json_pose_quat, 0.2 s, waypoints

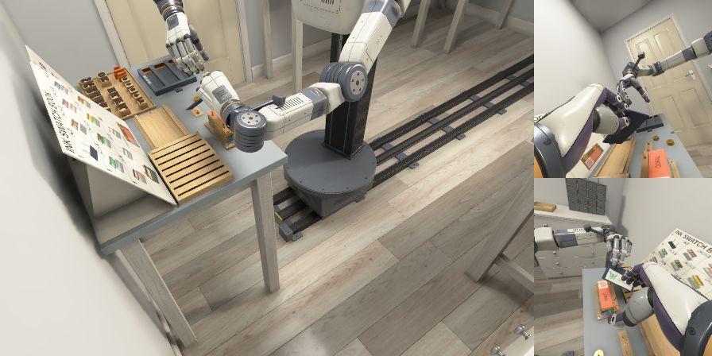R 560 -73 987, -17 43 -89, 73 66 18, 74, tips 15 2 125, 21 91 126, 4 91 125, -12 92 122, -28 94 108. L 606 37 971, -35 -79 -50, -6 56 -83, 0, tips 15 -41 124, 23 -54 125, 5 -53 125, -10 -42 56, -22 -42 51. Base. Camera 1072 717 1467, -46 -51 -72, -69 72 -6
{"right": {"position": [0.560, -0.073, 0.987], "rotation": [0.166, -0.375, -0.896, -0.168], "gripper": 0.074, "thumb": [0.015, 0.002, 0.125], "index": [0.021, 0.091, 0.126], "middle": [0.004, 0.091, 0.125], "ring": [-0.012, 0.092, 0.122], "little": [-0.028, 0.094, 0.108]}, "left": {"position": [0.606, 0.037, 0.971], "rotation": [0.170, -0.058, -0.865, 0.468], "gripper": 0.000, "thumb": [0.015, -0.041, 0.124], "index": [0.023, -0.054, 0.125], "middle": [0.005, -0.053, 0.125], "ring": [-0.010, -0.042, 0.056], "little": [-0.022, -0.042, 0.051]}, "base": [0.000, 0.000, 0.000]}

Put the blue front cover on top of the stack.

{"right": {"position": [0.590, -0.030, 0.989], "rotation": [0.185, -0.371, -0.893, -0.174], "thumb": [0.015, 0.003, 0.124], "middle": [0.004, 0.090, 0.125], "little": [-0.028, 0.093, 0.108]}, "left": {"position": [0.587, 0.052, 0.976], "rotation": [0.249, -0.042, -0.798, 0.547], "thumb": [0.017, -0.057, 0.118], "index": [0.022, -0.047, 0.122], "middle": [0.005, -0.045, 0.121], "ring": [-0.010, -0.042, 0.057], "little": [-0.021, -0.041, 0.051]}}
